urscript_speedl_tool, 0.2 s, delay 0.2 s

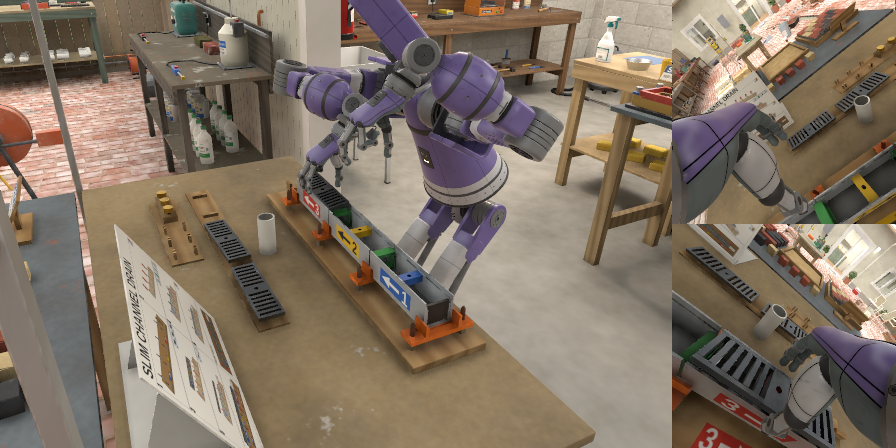R -38 600 1339, -4 100 7, -90 0 -43, 71, tips 15 4 124, 24 89 126, 7 89 125, -10 40 66. L 63 410 1071, 0 100 0, 93 0 35, 78, tips 15 0 124, 24 -93 125, 6 -93 125, -10 -40 66. Base. Camera 728, 0 47 88, 100 0 0

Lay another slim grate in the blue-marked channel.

speedl(in_tool([-0.002, 0.000, -0.029, 0.00, 0.00, 0.00]), a=5) # right
rq_move(67) # right
set_thumb([0.000, 0.000, 0.000]) # right
set_index([0.000, 0.000, 0.000]) # right
set_middle([0.000, 0.000, 0.000]) # right
set_ring([0.000, 0.000, 0.000]) # right
speedl(in_tool([0.000, 0.000, 0.000, 0.00, 0.00, 0.00]), a=5) # left
rq_move(46) # left
set_thumb([0.000, 0.000, 0.000]) # left
set_index([0.000, 0.000, 0.000]) # left
set_middle([0.000, 0.000, 0.000]) # left
set_ring([0.000, 0.000, 0.000]) # left
set_base([0.000, 0.000, 0.00])
